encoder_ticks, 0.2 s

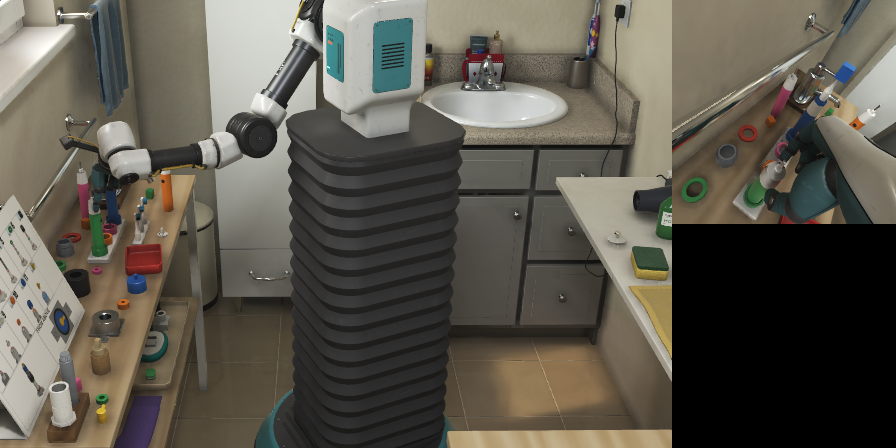R joints 36 -10 58 -47 -93 111, 570 -258 153, 25 -6 -97, -23 -97 0, 21, tips 15 21 124, 15 72 126, 6 43 72, -10 41 61, -22 39 56. Torso joints 426. Base. Camera 896 1701 1040, -39 -81 -44, -90 43 0
2454,1936,2706,1508,995,3311,21,15,21,124,15,72,126,6,43,72,-10,41,61,-22,39,56,426,0,0,2048

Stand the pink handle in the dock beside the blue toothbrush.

2429,1929,2814,1492,953,3259,21,16,21,124,16,72,126,6,43,74,-10,41,64,-22,39,58,426,0,0,2048
